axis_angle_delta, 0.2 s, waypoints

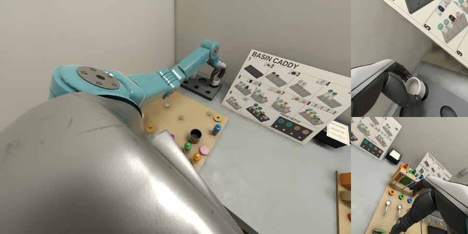R 462 -371 201, 1 0 -100, 100 0 1, 96, tips 15 -12 123, 21 106 124, 4 106 125. L 653 419 75, -1 0 -100, -100 1 1, 47, tips 15 -15 124, 22 -77 125, 4 -76 125. Base. Camera 107 59 539, 32 47 -82, 83 -56 0

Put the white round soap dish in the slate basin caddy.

right position: 0.0 0.0 0.1
left position: 0.0 -0.2 -1.0; rotation: -0.07 -0.97 -0.24 0.7; gripper: 3.3; thumb: 0.1 -2.1 -0.4; index: -0.1 1.2 -0.2; middle: 0.0 0.8 -0.2
